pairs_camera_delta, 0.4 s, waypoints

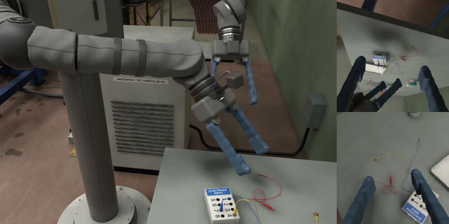R 178 97 630, 56 83 -4, -65 41 -64, 70. L 171 -34 797, -1 99 -14, 100 0 -3, 101. Camera 553, -1 -85 -53

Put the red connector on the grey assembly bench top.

done
